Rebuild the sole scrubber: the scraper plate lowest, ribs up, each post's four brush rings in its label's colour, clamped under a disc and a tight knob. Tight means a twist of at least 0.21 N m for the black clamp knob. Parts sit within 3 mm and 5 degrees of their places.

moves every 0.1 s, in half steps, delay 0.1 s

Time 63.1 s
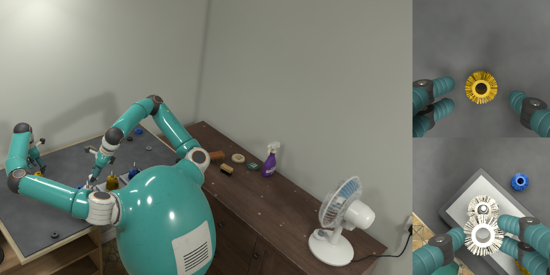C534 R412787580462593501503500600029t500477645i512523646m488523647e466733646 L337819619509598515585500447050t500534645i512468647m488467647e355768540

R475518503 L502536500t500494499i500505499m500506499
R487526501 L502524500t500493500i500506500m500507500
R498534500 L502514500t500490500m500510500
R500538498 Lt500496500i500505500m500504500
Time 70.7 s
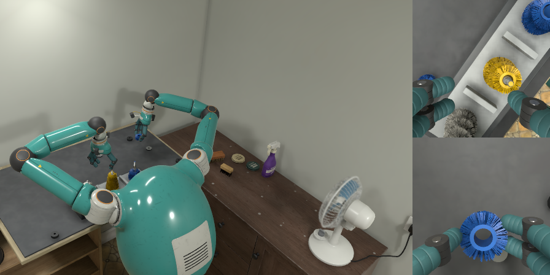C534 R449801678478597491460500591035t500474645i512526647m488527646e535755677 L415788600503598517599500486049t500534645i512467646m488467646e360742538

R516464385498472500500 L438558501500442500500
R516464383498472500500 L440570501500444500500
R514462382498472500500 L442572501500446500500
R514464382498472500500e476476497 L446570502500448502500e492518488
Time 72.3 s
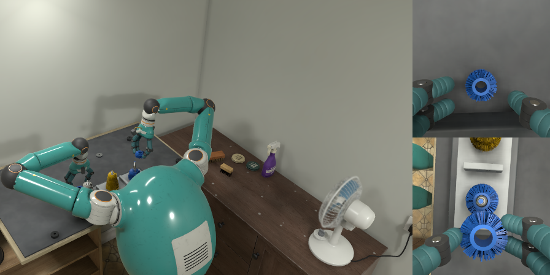C534 R456786627484597482426501567035t500474645i512526647m488527646e525746676 L390818600489598513579500562050t500534645i512467646m488467646e355755531

R476514472 L498540502t500498500i500502500
R482520480 L500536502t500494499i500505499m500505500
R492528488 L500524502t500494500i500507500m500506500
R498536498 L500512500t500490500i500511500m500511500
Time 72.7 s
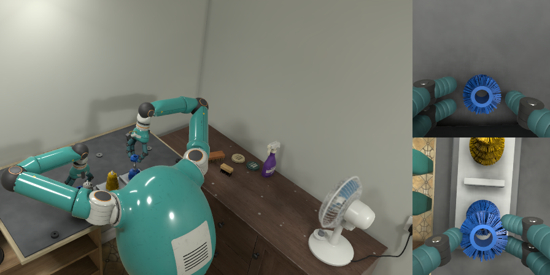C534 R451789621484597482426501567035t500474645i512526647m488527646e518747676 L390825601489599513579500562044t500531645i512470646m488469646e354758532

R502540500e507510504 L500504500t500497500i500503500m500502500
R500540500 Lt500499501i500502501m500501501
R500540500 Lt500499500i500502500m500501500
R502540500 Lt500494499i500506499m500505499
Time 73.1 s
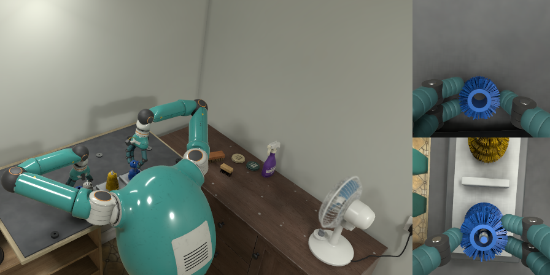C534 R451799621484597482426501567035t500474645i512526647m488527646e518751677 L390827601489599513579500562032t500525645i512476647m488475646e354759532

R500530500 Lt500493498
R500518500 Lt500492498i500506498m500506499
R500508500 Li500507498
Lt500491498i500508498m500507499
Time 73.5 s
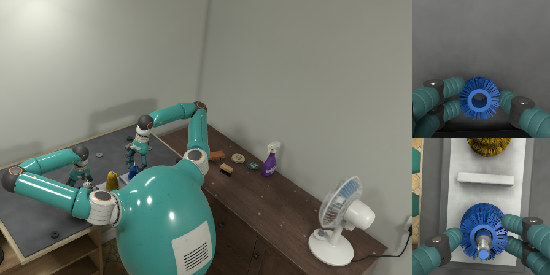C534 R451805621484597482426501567035t500474645i512526647m488527646e518753678 L390827601489599513579500562029t500523645i512477647m488477646e354759532

Lt500491497m500507498
Lt500490497i500508498
Rt500512497 Lm500507498
Rt500503501i500498500m500498500
Rt500485505i500512503m500511503
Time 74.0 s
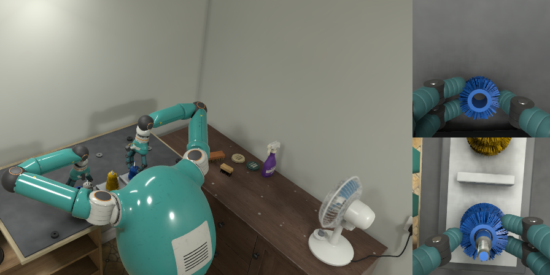C534 R451805621484597482426501567035t500474645i512526647m488527646e518753678 L390827601489599513579500562028t500523645i512477646m488477646e354759532

Rt500467504i500531503m500529504
Rt500456499i500542500m500542500
Rt500466497i500534498
Rt500479496
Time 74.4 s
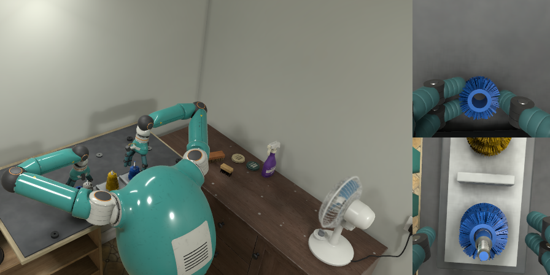C534 R451805621484597482426501567103t500439649i512559650m488559650e518753678 L390827601489599513579500562028t500523645i512477646m488477646e354759532

Ri500510497m500510497
hold
R500498500t500499499i500503499 L500498500
R500490500 L502478500
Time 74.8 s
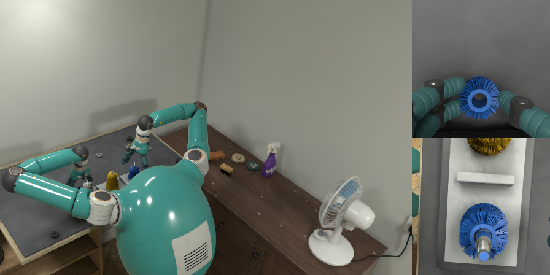C534 R451805621484597482426501567126t500425646i512573647m488573647e518753678 L390827601489599513579500562028t500523645i512477646m488477646e354759532

R500476500t500504499i500496500m500496500 L506456501500502500500
R500462500t500512500i500488500m500488500 L518442504500508500500t500489497i500509498m500508498
R500452500t500512500i500488500m500488500 L533436507500514500500e510464512
R501452504t500511500i500489500m500489500 L547432510500520500500e515458524
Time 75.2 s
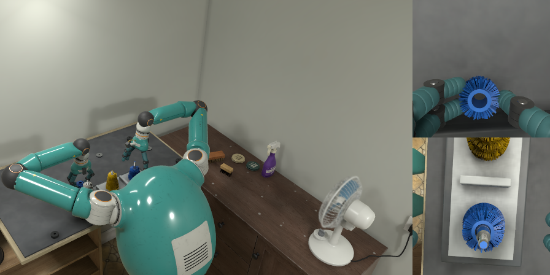C534 R451797621484597482426501567111t500435646i512563647m488563647e518750677 L394815601490598514582500557028t500523645i512478647m488477646e356753534

R502458509t500507500i500489500m500489500 L555430510500524500500t500489496i500510497m500509497
R502472517502500498500t500505500i500489500m500488500 L561430512498526500500
R502484527502502498500t500505500i500489500m500489500 L562430514500526500500t500488496
R503498542503502497500t500506499i500489498m500489497 L566430515500528500500
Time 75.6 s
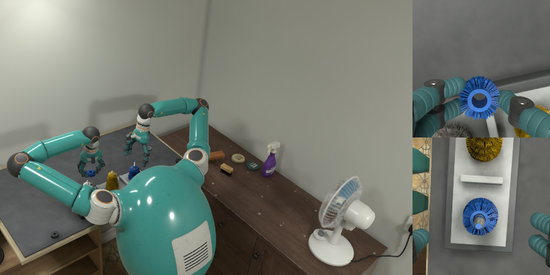C534 R451790625485597483426500567091t500443646i512551647m488550647e520748676 L407799604493598516591500540028t500523645i512478647m488478646e360745541

R504508554503504497500t500507500i500489494m500488493 L569434513500530500500
R507518561505504497500t500508500i500488489m500487488 L571450514500530500500i500510497
R506524563505504495500t500509499i500487486m500488487e533508501 L577466515500532498500e536476551
R506528565505504495500t500509495i500490489m500495492 L582480516498536498500e537480555
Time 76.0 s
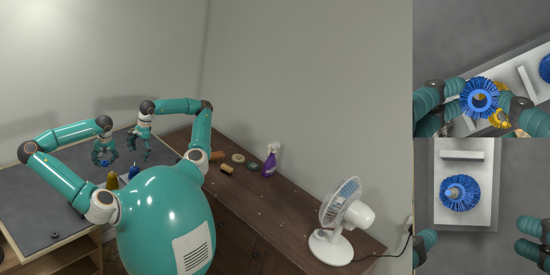C534 R453794638487598486428501569066t500452646i512535637m488534636e526750677 L423788608497598517598500518028t500523645i512478647m488478646e367738552

R506528565505504497500t500509492i500497494m500497495 L586490517500538500500
R506528563505504497500t500509489i500498498m500498498 L586496519500536500500
R508530563505506495500t500511491m500501500 L580502518500534500500
R506528563505506495500t500507499i500496499m500498499 L567506513500530498500
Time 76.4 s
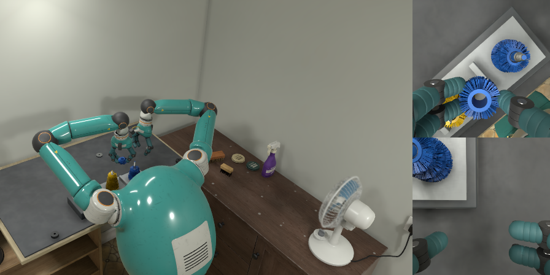C534 R454800652490599489430501572049t500465635i512530631m488531631e531753677 L441787612501599517600500490028t500523645i512478647m488478646e376736566

R504528562505504495500t500500499i500499499 L551508509500522498500
R506530563505504495500t500500496m500498499 L527506506500512500500
R506530563505504497500t500501494i500501500
R506528563505504497500t500501498
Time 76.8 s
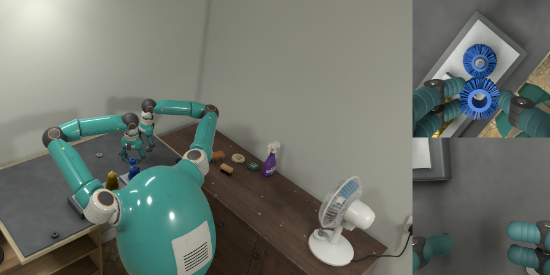C534 R456806666493599492433501574045t500467631i512529630m488530631e533756678 L449788613503599516598500479028t500523645i512478647m488478646e380737571

R506528563505504495500t500502500i500497500m500497499 L498500500500500498500
R506528563505504495500t500502499i500501500m500500501
R506530563505504495500t500501499i500499500m500498500 L500500500
R506530565505504495500t500501499i500502501m500501501
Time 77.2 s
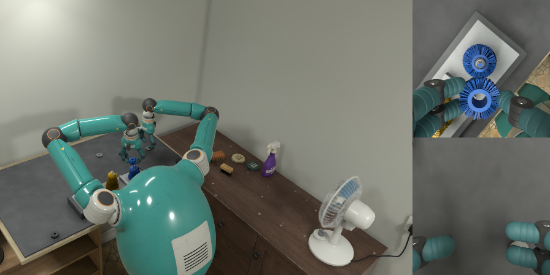C534 R458813680497600496435501576042t500469630i512528630m488529631e533759678 L448788613504599517598499479028t500523645i512478647m488478646e380737571

R504530562505504497500m500501500
R504528556505504497500
R506526548505504497500
R504522536
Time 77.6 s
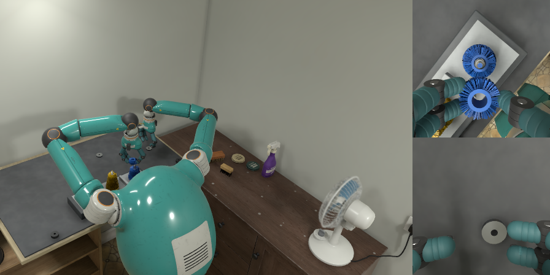C534 R459819693499600499437501578043t500469630i512530631m488529631e532762679 L448788613504599517598499479028t500523645i512478647m488478646e380737571

R503516523502502498500
R502510511
hold
hold
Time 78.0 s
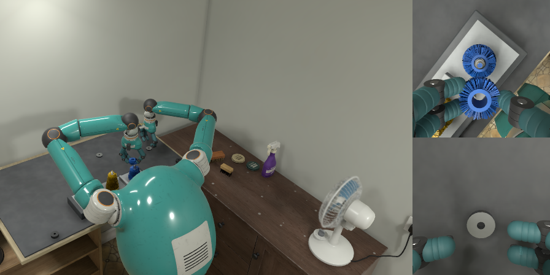C534 R459822696500600499438500579043t500469630i512530631m488530631e531763679 L448788613504599517598499479028t500523645i512478647m488478646e380737571

hold
R500520500e500500500 L504502519
R502538500 L506506536t500490497i500509498m500508498
R502542500 L507514534i500508498m500507498
R502538500t500505500i500495500m500496500 L505518522t500491497
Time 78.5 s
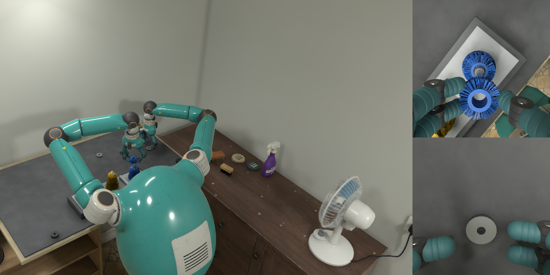C534 R459826696500600500438500579043t500469630i512530631m488530631e531764679 L449788617504599516598499479028t500523645i512478647m488478646e382738573

R500524498t500513500i500488500m500488500 L502526511
R500512498i500488500m500488500 L500534502i500507498
R500506500t500509500i500494500m500489500 L500538500m500506498
Rt500499500i500498500m500499500 L500536500
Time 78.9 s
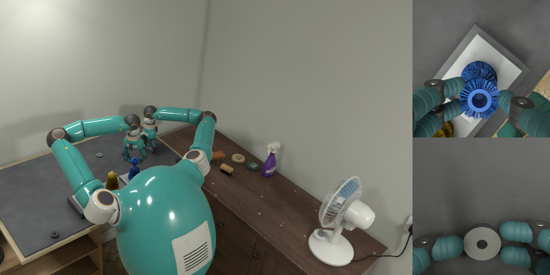C534 R459831696500600500438500579025t500479630i512521631m488522631e532766679 L450794620504599516598499479028t500523645i512478647m488477646e382741575

Rt500495499i500499499m500499499 L500528500
Rt500497498i500497498m500497498 L500518500
Rt500500498i500496498m500496498 L500510500
hold
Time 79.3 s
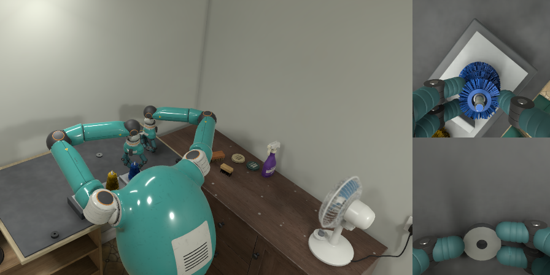C534 R459831696500600500438500579026t500477629i512520630m488520630e532766679 L450800620504599517598499479028t500523645i512477647m488477646e381744576

Rt500504499i500495499m500495499
hold
Rt500504499 Lt500492498m500506499
Ri500495499
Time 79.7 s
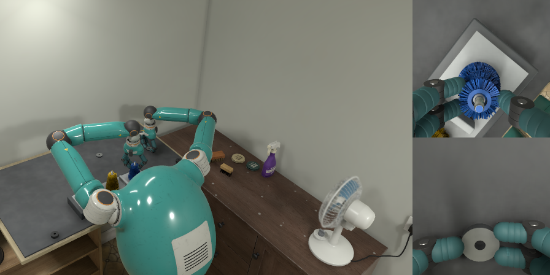C534 R459831696500600500438500579024t500477629i512518630m488518630e532766679 L450801620504599517598499479028t500523645i512478647m488477646e381744576

Rt500504499m500495499
Lt500500501i500499501m500498502
Lt500519505i500483504m500480505
Lt500536504i500467505m500468504
Lt500546499i500461501m500459500
Lt500535496i500469498m500468497
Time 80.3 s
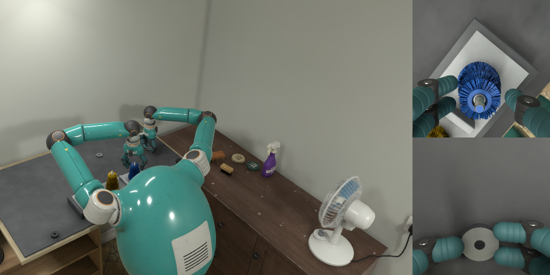C534 R459831696500600500438500579024t500477629i512518630m488518630e532766679 L450801620504599517598499479059t500539650i512463651m488461651e381745576

Lt500520496i500478495m500480496
Li500486496m500489497
Lt500503499m500494498
L500498502t500502499m500497499
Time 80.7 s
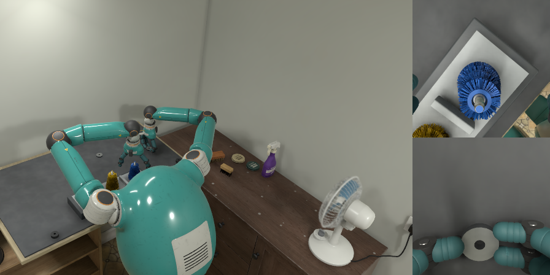C534 R459831696500600500438500579024t500477629i512518630m488518630e532766679 L450801620504599517598499479126t500574646i512429647m488429648e381745576

L500490500
L500478500t500496500i500504500m500503500
L500466502t500488500i500512500m500511500e508476494
L497460503t500488500m500511500
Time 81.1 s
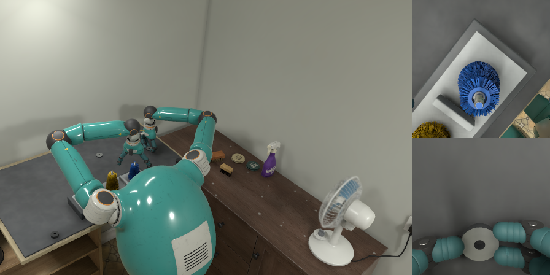C534 R459831696500600500438500579024t500477629i512518630m488518630e532766679 L450797620504599517598499479126t500573646i512429647m488429647e382742576

L492464506t500490499i500510499m500510499
L487476511t500493499i500510499m500510499
L481484520t500494500i500511500m500510500
L471490528t500495500i500512500m500512500
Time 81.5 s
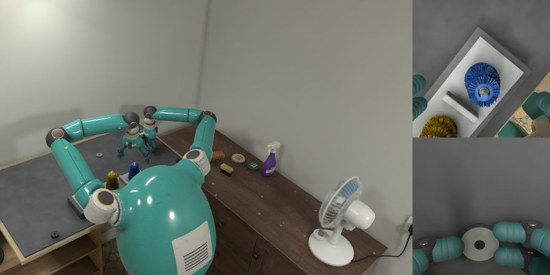C534 R459831696500600500438500579023t500477629i512518630m488518630e532766679 L448790622504599517598499479099t500559645i512444646m488443647e382740574

L461498538t500494500i500513498m500512499
L455504543t500493500i500512494m500511496
L455510545t500492500i500513488m500512490
R500498498 L455516545t500491499i500512486m500513485
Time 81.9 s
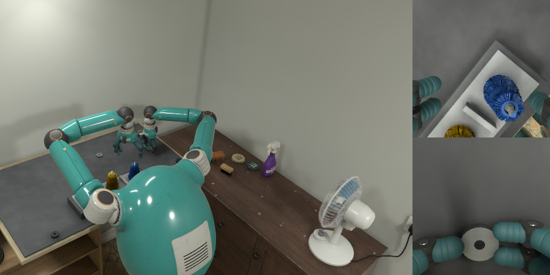C534 R459831696500600500438500579023t500477629i512518630m488518630e532766679 L439790630504599516598499479076t500552646i512459643m488458644e380743574

R500478500 L455524543t500491496i500509490m500511488
R498450498 L458528542t500491492i500503495m500503493
R496432489 L458532542t500490489i500502499m500502498
R493430476 L458532540t500488489i500501499m500499499
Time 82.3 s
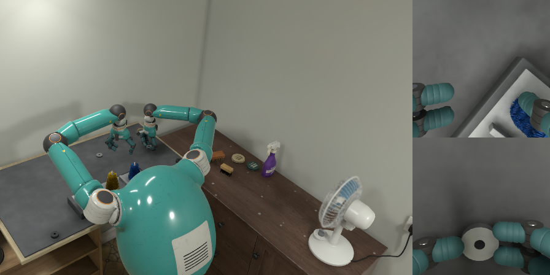C534 R459824696500600500438500579023t500477629i512517631m488518631e532763679 L429796640504599516598499479054t500541640i512470631m488469631e378748575

R483438447 L458532540t500494499i500503499m500502499
R476448417 L460532542t500504503i500500499m500501500
R471454399 L458532542t500502499
R468456396e463478500 L458530540t500498493i500499500
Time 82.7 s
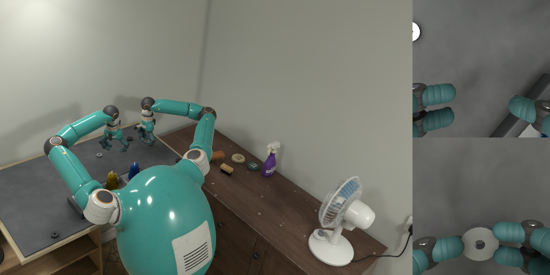C534 R456812684500600500438500579023t500477629i512517631m488518631e530759679 L421802648504599516598499479046t500534636i512471630m488470630e378753577

R468456395e455474498 L458532540t500495494e506516512
R468456395e448474496 L458534540502500502500t500498499i500502500m500502499
R468454395e442472493 L460528542t500498499i500500501m500501500
R470458395e435472489 L460534540t500500499i500501500m500502500
